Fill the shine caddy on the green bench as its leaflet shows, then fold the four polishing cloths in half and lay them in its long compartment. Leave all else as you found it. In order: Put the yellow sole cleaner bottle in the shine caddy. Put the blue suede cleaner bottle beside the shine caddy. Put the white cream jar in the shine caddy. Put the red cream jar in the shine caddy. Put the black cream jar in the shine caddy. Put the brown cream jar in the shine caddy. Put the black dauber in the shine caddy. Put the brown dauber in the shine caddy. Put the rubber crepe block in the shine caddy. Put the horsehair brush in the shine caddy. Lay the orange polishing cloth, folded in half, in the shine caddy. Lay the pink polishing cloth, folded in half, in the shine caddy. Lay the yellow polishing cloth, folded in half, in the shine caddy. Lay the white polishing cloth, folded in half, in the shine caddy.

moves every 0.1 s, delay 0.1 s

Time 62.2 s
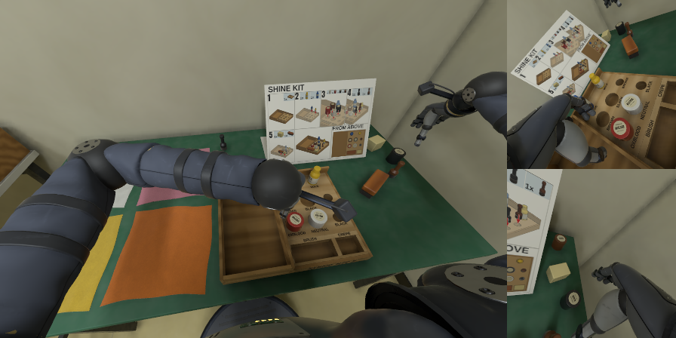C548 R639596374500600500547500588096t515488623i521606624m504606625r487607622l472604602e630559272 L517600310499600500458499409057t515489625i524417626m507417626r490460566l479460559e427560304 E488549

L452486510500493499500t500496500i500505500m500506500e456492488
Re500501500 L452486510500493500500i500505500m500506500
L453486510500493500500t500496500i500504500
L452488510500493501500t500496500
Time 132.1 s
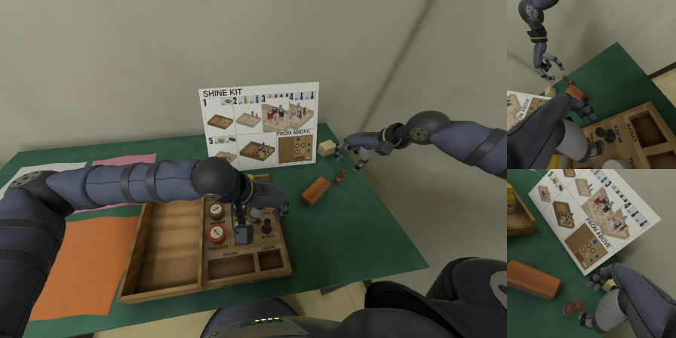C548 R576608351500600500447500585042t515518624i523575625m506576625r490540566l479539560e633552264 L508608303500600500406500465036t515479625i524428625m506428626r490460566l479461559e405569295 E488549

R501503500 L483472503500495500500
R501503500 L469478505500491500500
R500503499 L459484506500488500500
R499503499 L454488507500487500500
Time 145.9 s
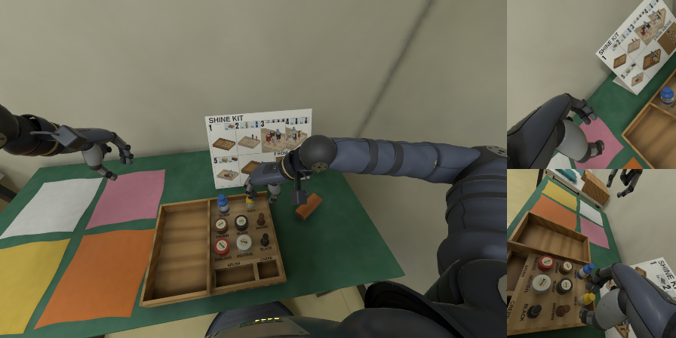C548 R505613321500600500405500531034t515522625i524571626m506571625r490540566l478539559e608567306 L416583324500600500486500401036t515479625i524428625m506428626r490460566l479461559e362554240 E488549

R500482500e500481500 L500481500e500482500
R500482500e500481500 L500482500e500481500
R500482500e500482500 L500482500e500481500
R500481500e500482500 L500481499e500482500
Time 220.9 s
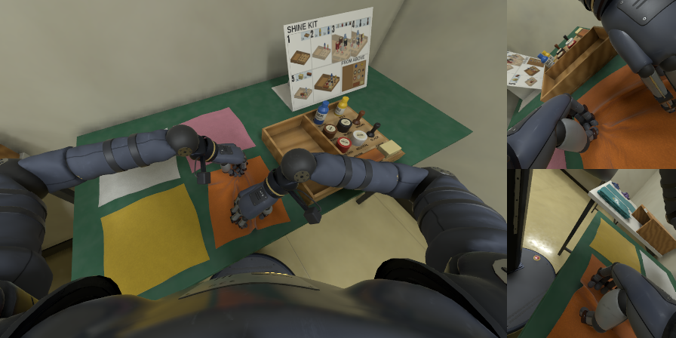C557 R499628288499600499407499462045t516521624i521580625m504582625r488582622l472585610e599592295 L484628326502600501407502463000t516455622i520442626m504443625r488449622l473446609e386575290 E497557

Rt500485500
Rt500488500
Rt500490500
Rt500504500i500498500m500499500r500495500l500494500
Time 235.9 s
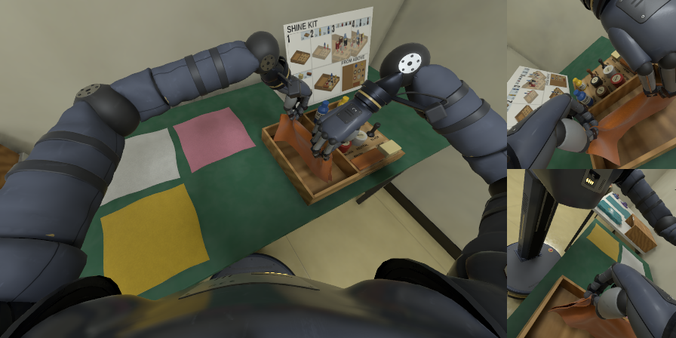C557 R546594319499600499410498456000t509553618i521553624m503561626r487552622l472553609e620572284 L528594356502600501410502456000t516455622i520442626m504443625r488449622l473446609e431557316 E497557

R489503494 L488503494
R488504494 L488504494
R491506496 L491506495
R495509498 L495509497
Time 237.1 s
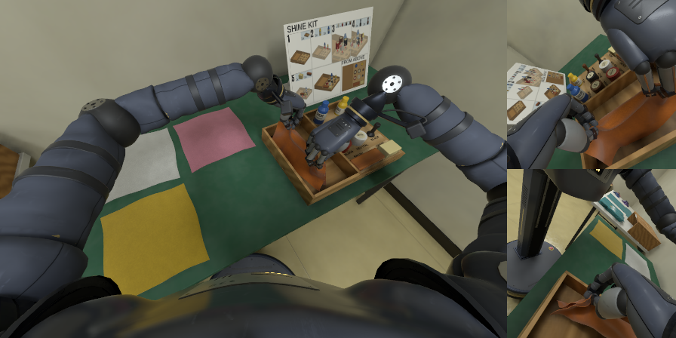C557 R547605320499600499410498456000t509553618i521553624m503561626r487552622l472553609e622574280 L529604356506600503410506456000t516455622i520442626m504443625r488449622l473446609e431564315 E497557

R510509505 L509509504502500496500
R509508504 L508507504502499497500
R507506503 L506506503502500498500
R505505503 L505505502501500498500
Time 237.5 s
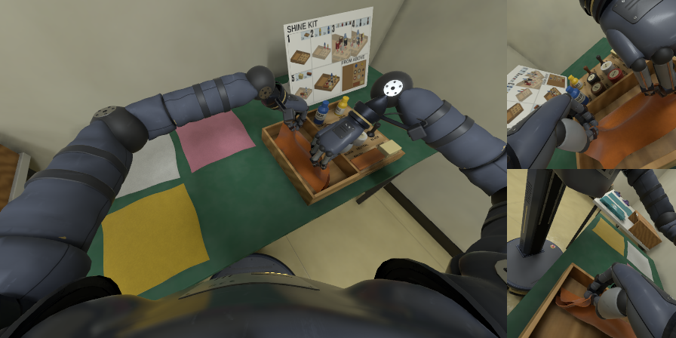C557 R551608322499600499410498456000t509553618i521553624m503561626r487552622l472553609e623575279 L533608358510599505411512456000t516455622i520442626m504443625r488449622l473446609e433567314 E497557

R504504502 L504504502
R503503501 L503503502501500499500
hold
hold
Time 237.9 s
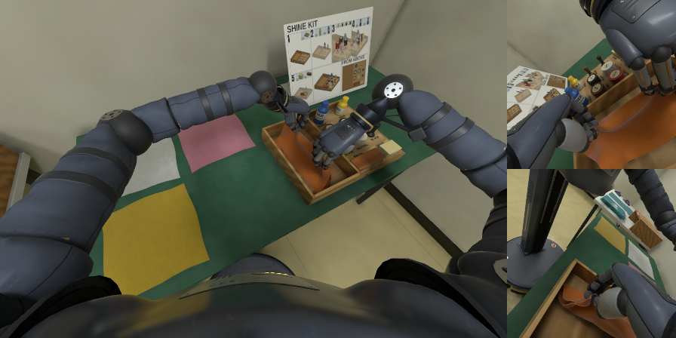C557 R553610323499600499410498456000t509553618i521553624m503561626r487552622l472553609e623575278 L535610359512599506411514456000t516455622i520442626m504444625r488449622l473446609e434569314 E497557

hold
R501501501 L500501500
R502502501 L502502501500500499500
R503504502 L504504502500500498500
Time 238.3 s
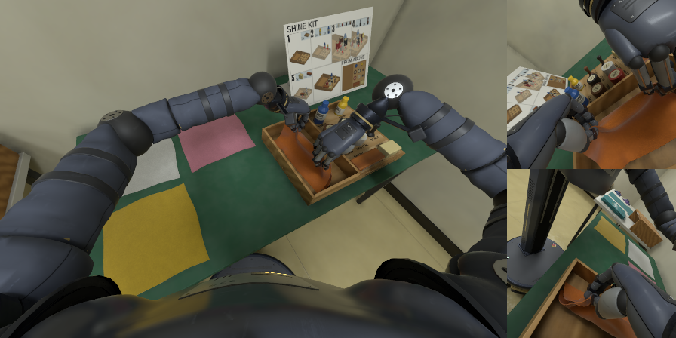C557 R553610323499600499410498456000t509553618i521553624m503561626r487552622l472553609e623575278 L535610359513599507411514456000t516455622i520442626m504444625r488449622l473446609e434569314 E497557

R505506502 L505505502501500498500
R506507503 L506507502501500498500
R508508504 L507508503501500497500e504504499
R509510504 L508510504502500497500
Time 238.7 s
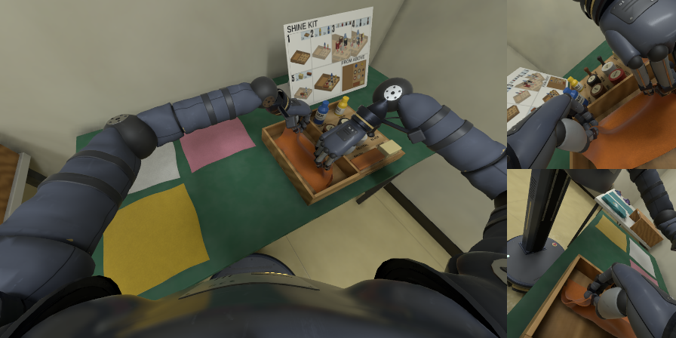C557 R556613324499600499410498456000t509553618i521553624m503561626r487552622l472553609e623575277 L538613361516598508412518456000t516455622i520442626m504444625r488449622l473446609e436571314 E497557

R509511504 L509512504502500497500m501507497
R509512504 L508513504502500497500
R508513504 L507513504502500497500
R506512504 L506513503
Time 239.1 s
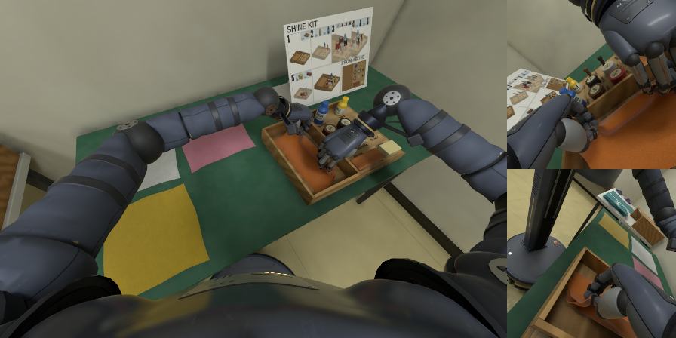C557 R560619326499600499410498456000t509553618i521553624m503561626r487552622l472553609e624576276 L541619362520597511413523457000t516455622i520442626m504444625r488449622l473446609e438575313 E497557

R505511503 L505511502501500498500
R504509502 L504509502
R503508501 L503508501
R502505501 L503505501500500499500
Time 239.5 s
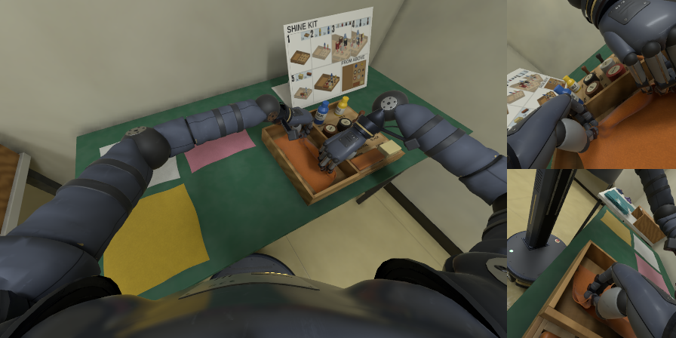C557 R561623327499600499410498456000t509553618i521553624m503561626r487552622l472553609e623577276 L543623363522597511413525457000t516455622i520442626m504444625r488449622l473446609e440578312 E497557

R502504501 L502504501
hold
hold
hold
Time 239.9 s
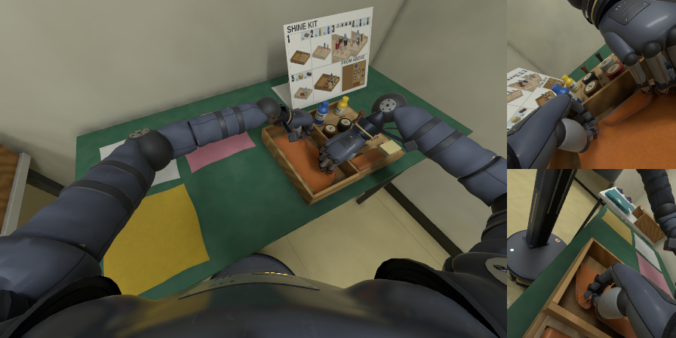C557 R562624327499600499410498456000t509553618i521553624m503561626r487552622l472553609e623578275 L544624364523597511413526457000t516455622i520442626m504444625r488449622l473446609e441579311 E497557

Rt510522486i499483491m502486493r500501500l500501500 Lt502483492i500515494m500506497r500499500l500499500
Rt508505497i500494497m501492496r500505500l500506500 Lt501496498i500506497m500500499r499494500l499494500
Rt506484505i500507501m501500498r500511500l500509500 Lt499510502i501497499m500494500r500492499l501493500
Rt506476507i500512502m501503499r500511500l500511500 Lt499515503i500494500m500493501r500492499l500492500
Rt507473507i499514502 Lt499517503i501493501m500493501r500491500l500492500
Rt506481504i500509501l500505500 Lt500509501m500497500
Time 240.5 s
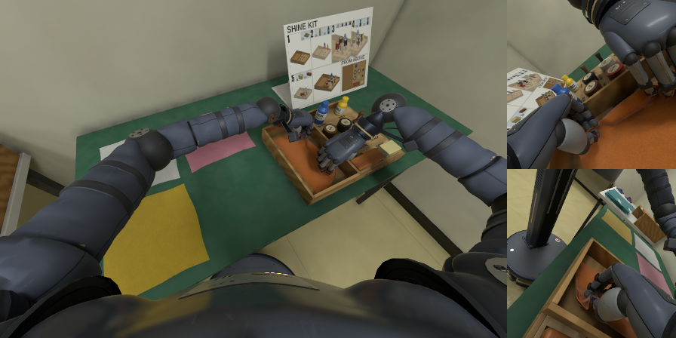C557 R562624327499600499410498456002t511543621i521558625m504562625r487562622l472562609e623578275 L544624364523597511413526457008t515463623i521440625m504439625r488441621l473439609e441579311 E497557

Rt502493501i500502500 Lt500503500i500499500m500499500
Rt499501500i500499500
Lt500499500
Rt499503499
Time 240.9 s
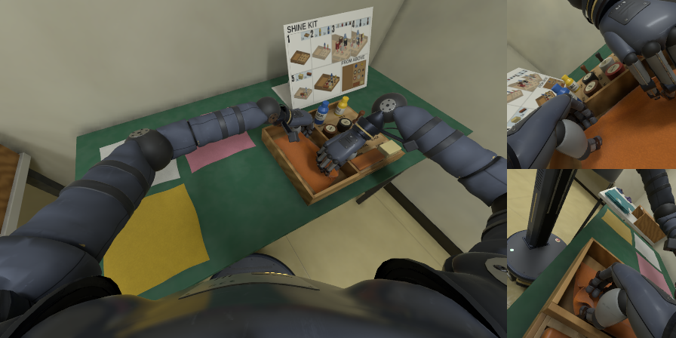C557 R562624327499600499410498456023t516527625i521565626m504565625r487565622l472567609e623578275 L544624364523597511413526457020t515471624i521436625m504435625r487435621l472433609e441579311 E497557

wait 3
R500498500 L500498500
R500495500 L500495500
R500492500 L500492500
R500490500 L500490500500500501500
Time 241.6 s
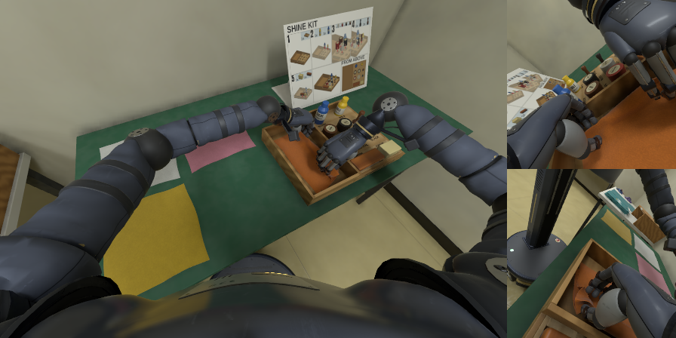C557 R562623327499600499410498456020t515529624i521565625m504565625r487565622l472567609e623577275 L544623364523597511413526457020t515471624i521436625m504435625r487435621l472433609e441578312 E497557

R500488500 L500488500
R500486500 L500485500500500501500
R499483499 L499483499499500502500
R497481498 L498481499498500503500
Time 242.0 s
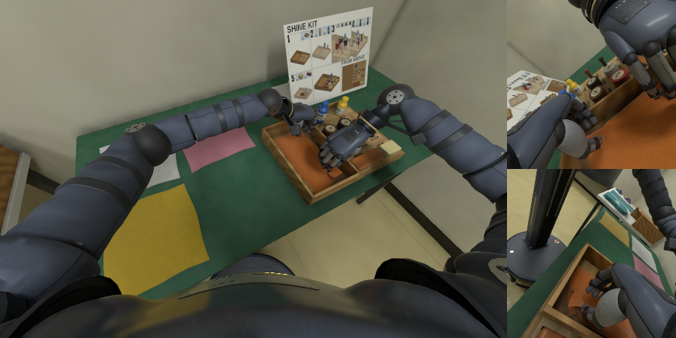C557 R562616327499600499410498456020t515529624i521565625m504565625r487565622l472567609e624575276 L544616364521597511413523457020t515471624i521436625m504436625r487435621l472433609e441575313 E497557

R496480498 L497480498498500503500e499483505
R496481498 L496480498498500504500
R495481497 L495480498498500504500
R494481497e500492504 L496480497498500504500
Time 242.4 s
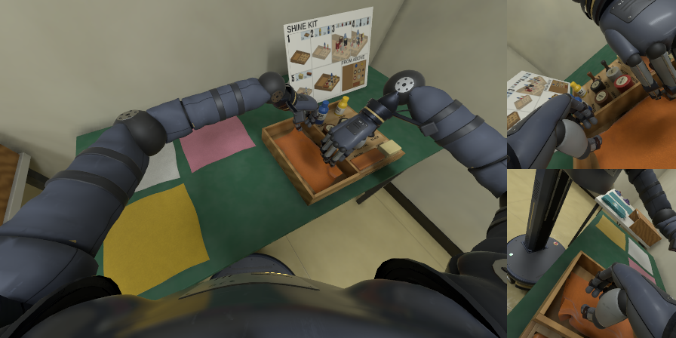C557 R560608326499600499410498456020t515529624i521565625m504565625r487565622l472567609e624573277 L542608363516598508412518456020t515471624i521436625m504436625r487435621l472433609e441567315 E497557

R495483498 L496483498498500504500
R496485498 L497485498499500503500
R497487498 L497487499499500502500
R498489499 L497489499499500502500
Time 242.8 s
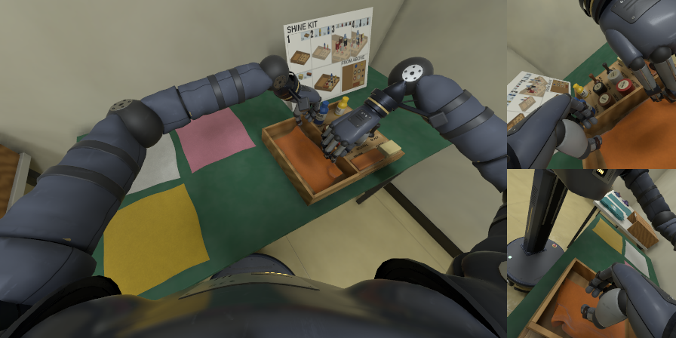C557 R559601325499600499410498456020t515529624i521565625m504565625r487565622l472567609e624571279 L540601362511599506411513456020t515471624i521436625m504436625r487435621l472433609e441563316 E497557

R498492499 L498492499499500502500
R498495499 L499494499
hold
R500499500
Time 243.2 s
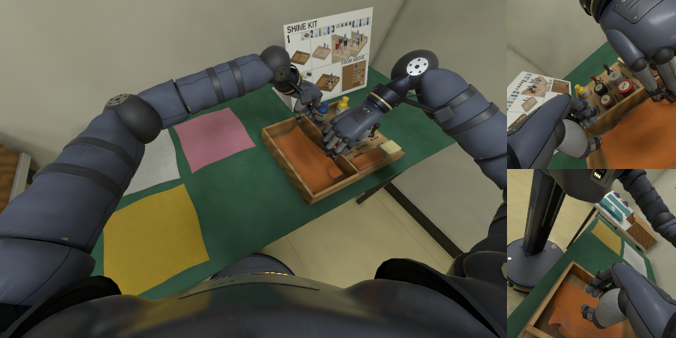C557 R558599325499600499410498456020t515529624i521565625m504565625r487565622l472567609e624571279 L540599362509599505411511456020t515471624i521436625m504436625r487435621l472433609e441561316 E497557

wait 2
R500501500t500503500i500495500m500495500r501494499l500495500 L500502500t500496500i500504500m500505500r500504500l500505500
R500503499501500499500t500504500 L500504500500500499500t500495500i500505500r500505500
R500506499503500498500i500494500m500495500r500494500l501494500 L500506500501500498500i500505500m500506500r500505500l500505500
R501507499503499498500t500503501i500494500m500494500r500495500l501494500 L499507500502500497500t500496500i500505500m500506500r500505500l500506500
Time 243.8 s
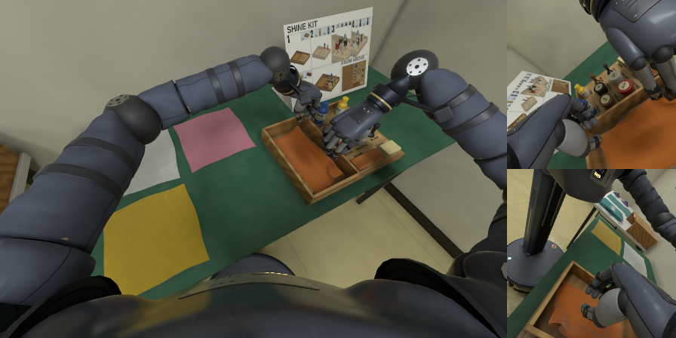C557 R558600325500600500410500456013t516532624i521560626m504560626r488560621l472562609e624571279 L540600362510599505411512456012t515467624i521440625m504440626r487439621l472438609e441562316 E497557

R501509499504499497500t499503500i500494500m500495500r500495500l500494500 L500509499502500496500t500496500i500505500m500506500r500505500l500506500
R501511498505500497500t499504500i500494500m500494500r500495500l500495500 L500511500502500495500t500496500i500505500m500506500r500505500l500506500
R501513498505500496500t500506500i500494500m500494500r500495500l500495500 L500514500503500494500t500496500i500506500m500505500r500505500l500505500
R502515498506500496500t500505500 L499515500504500493500t500496500i500505500r500505500
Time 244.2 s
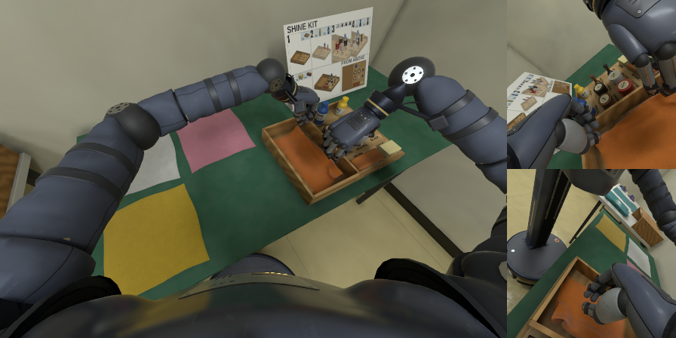C557 R559603325503600506411505455004t515535624i521554626m504555626r488554622l472556609e625571277 L540604362516598508412517456002t515463624i521445626m504446626r487444622l472444609e439566315 E497557

R502515498506499495500t500505500 L499516499503500493500t500495500
R502515498506499495500t500505499i500497499m500498499 L499516499503500494500t500497499i500504499m500502499l501500500
R502515498507500495500t502518493i499490496m500495497 L500517500503500494500t501489496i499507497m500503498
R502515498507500496500t503526488i499485493m500493496 L500517500503500493500e493514495
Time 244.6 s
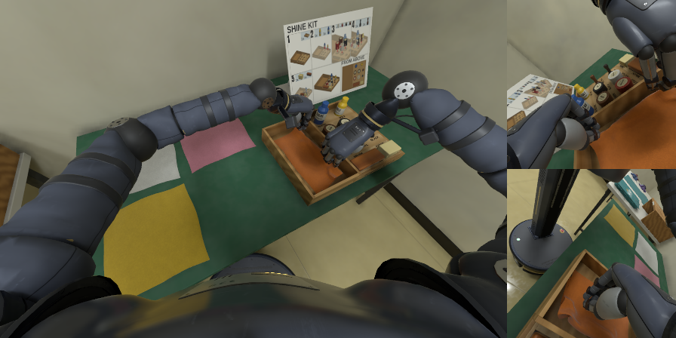C557 R560611325511598516412517456000t515540625i521551626m504550625r488551622l472553609e627571274 L540611362526596513414529458000t515459624i521449626m504450625r487449622l472447609e434575312 E497557

R502516499506500496500t503523489i499487494m501495497 L501517500503500494500t500495499i500503499m500501500e494514494
R503517499505500496500t502516493i497491496m501497498 L501517500503500495500t501497499i500503499
R503517500503500496500t501502499i496499499m501499499 L503517501502500496500
R503515501502500497500t500495501i498501500m499500500 L503516502502500497500
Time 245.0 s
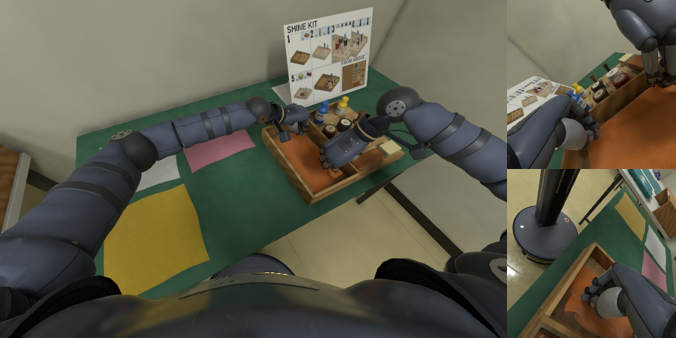C557 R562618324517596524413526457000t514549621i522548625m504550625r488551622l472553609e627572271 L541618362534593517417538459000t515458624i521449626m504451625r487449622l473447609e433581310 E497557

R503514501502500498500t501495501i500500501 L503513502501500498500
R503512501501500498500t500495501 L503511501501500498500i500503499
R502508501501500498500 L502508501t500497499
R501505501i500498499m500499500r500496500l500498500 L501506501501500499500
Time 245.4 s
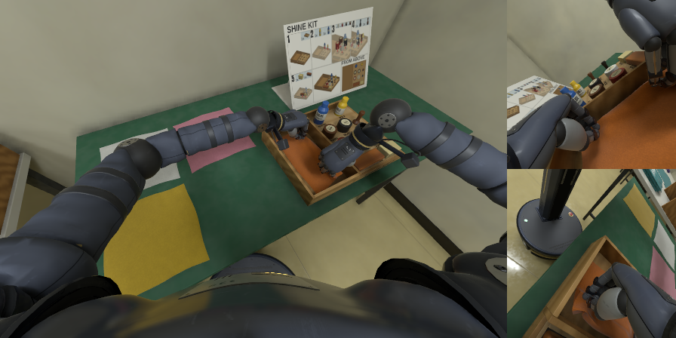C557 R563623325521594525414530458000t513547621i522550625m503550625r488551622l472553609e627573271 L543624363537591518418541460000t515459624i521449626m504451625r487449622l473447609e434585309 E497557

R500503500t503512495i498489496m501495498l500496500 Lt501492498i499507498m500503499r500504500l500504500
Rt505527485i497481491m501490495 Lt502481492i498512495m500506497
Rt507534478i496477488m502488494 Lt504473487i498517492m501508496
Lt504474487
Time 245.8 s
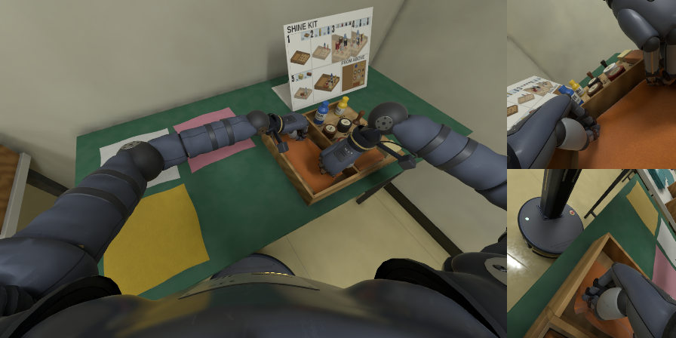C557 R563624325521594526414531458000t513549621i522547624m502549625r488547622l472549610e627573271 L543625363538591519419542460000t515457624i521449626m504452625r487452622l472450610e434585308 E497557

Ri497479488
Rt508530480m503487493
Rt508530480
hold
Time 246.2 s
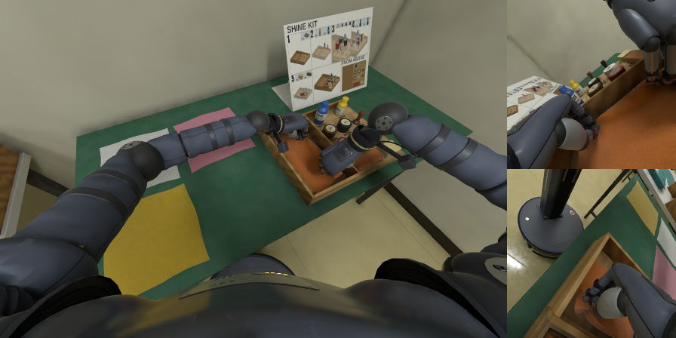C557 R563624325521594526415531458000t513551620i521545624m503550625r488547622l472549609e627573271 L543625363538591519419542460000t514455623i520449626m505452625r487453622l473451609e434585308 E497557

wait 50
R501500500 L500500500
L501500500
R502500499
R503500499 L502500501
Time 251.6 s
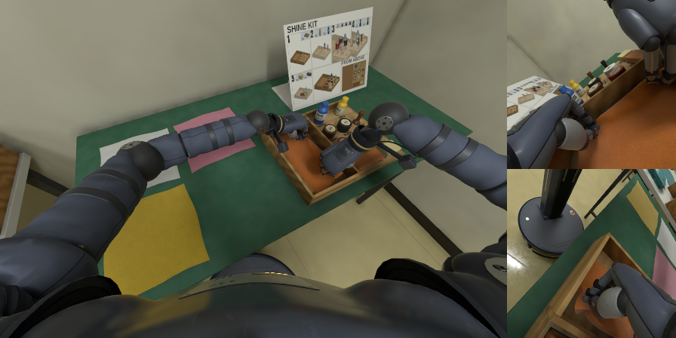C557 R563624325521594526414531458000t514551620i522546624m504550625r488547622l472549609e627573270 L543625363538591519419542460000t514455623i520449626m505452625r487453622l473451609e435585308 E497557

R504499499
R504499500 L502500501
R504500500 L502500501
R504500500 L503500501
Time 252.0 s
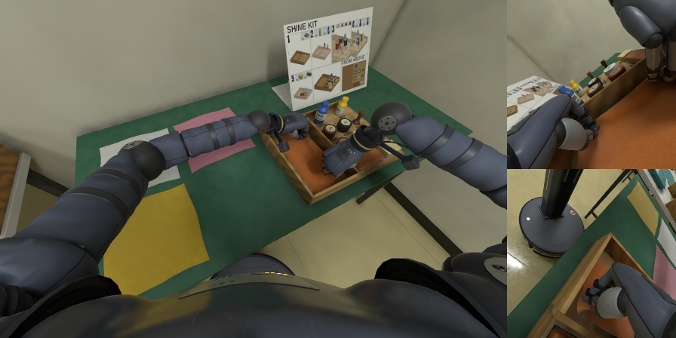C557 R565624325521594526415531458000t514551620i522546624m504550625r488547622l472549609e628573270 L544625364538591519419542460000t514455623i520449626m505452625r487453622l473451609e435585309 E497557

R505500499 L503500501
R504500499
R503500499 L501499501
R503499500 L501499501
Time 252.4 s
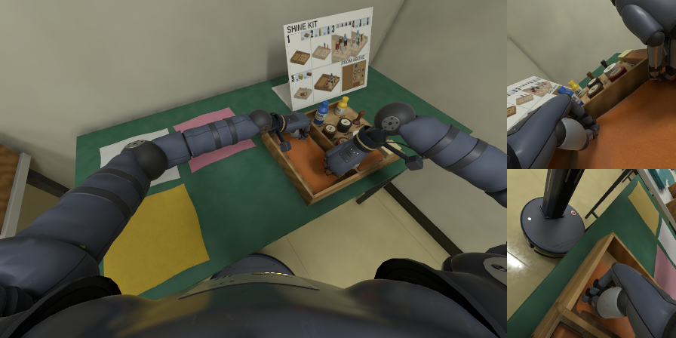C557 R567625325521594526415531458000t514551620i522546624m504550625r488547622l472549609e629572268 L545625364538591519419542460000t514455623i520449626m505452625r487453622l473451609e436585309 E497557

L501500501
R502500500 L501500500
L501500500
hold
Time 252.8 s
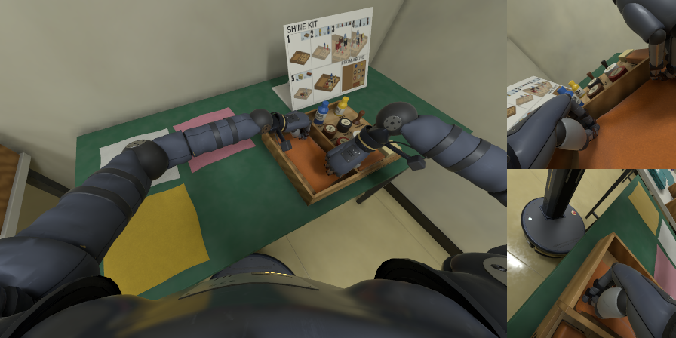C557 R568624325521594526415531458000t514551620i522546624m504550626r488547622l472549609e629571268 L545625364538591519419542460000t514455623i520449626m505452625r487453622l473451609e437585309 E497557

hold
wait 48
R500497500 L500497500
R500494500499500501500 L500493500499500501500
R499491500 L499489499499500502500
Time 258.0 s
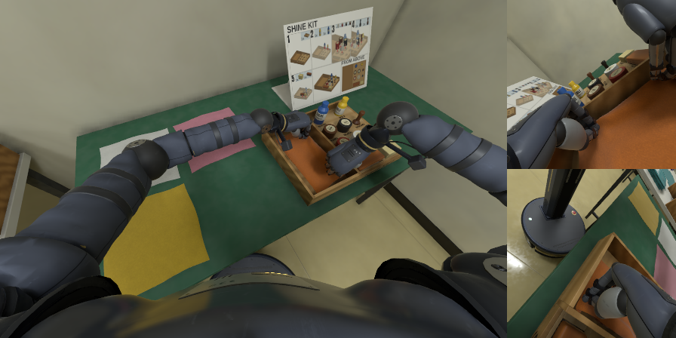C557 R568624325521594526414530458000t514551620i522545624m504550626r488547622l472549609e629571268 L545624364537591519419542460000t514455623i520449626m505452625r487453622l473451609e437585309 E497557

R498488500498500501500 L499487499499500502500
R497485500498500502500 L498484500498500503500
R496483501497500503500 L497481500498500504500
R494481501496500504500t505521488i498487493m501491495r500504500l500504500 L495480498497500506500t503479491i499514494m500504497r500496500l500497500
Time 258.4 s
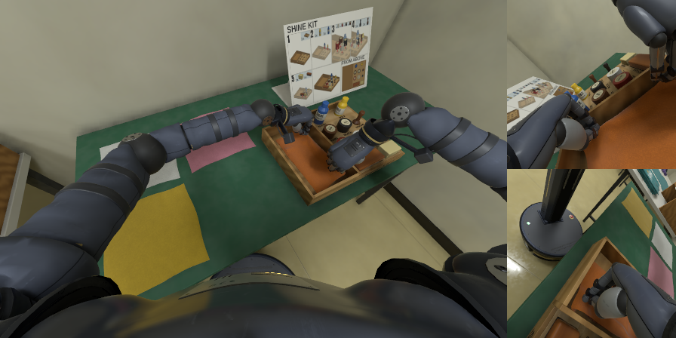C557 R567617325518596523414526457000t514551620i522545624m504550626r488547622l472549609e629570269 L545617364533593517417537459000t514455623i520449626m505452625r487453622l473451609e437579311 E497557

R490480502494500505500t504518490i499489495m500493496l499505500 L492480498496500507500t502484493i500511496m499503498l500496500
R488480502493501505500t502511493i500495498m500496497r500505500l499505500 L491480498496500508500t502490495i501507497m499500499r500495500l499495500
R487480502493501505500t502498499i503503501m500501499r500505500l500505500 L490480499496500509500t501501498i501500499m499496500r500496500l500495500e500475507
R487480501494500505500t503484502i506514504m501508501r500509500l500507500 L490480498495500509500t500513500i501488501m499489501r500491500l500493500e500475506
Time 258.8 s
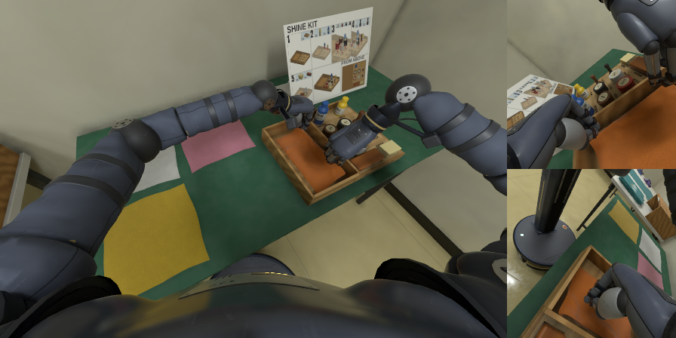C557 R562609325510599513412515456000t512550620i521546624m503552625r488552621l472554609e626571274 L540609363522597511413525457000t515456622i522448626m504450625r487448621l472446609e437570314 E497557

R487481501494500505500t500486502i504511503m500505501r500504500l501504500 L491481498495500508500t499510501i501494500m499492501r500495500l500495500e502478505
R488483501494501505500t500480503i503517504m499510501r500509500l500507500 L492483498496500508500t500513502i500490500m500489501r500491500l499491500
R490485501494501504500t500492501m500504499r500504500l501504500 L492485499497500507500t500506501i499496499m501495500r500495500l500494500
R492488501495500503500t501491501i500509500m501508500r500508500l500508500 L494487499497500506500t501508501i499493500m501493500r500492500l500492500
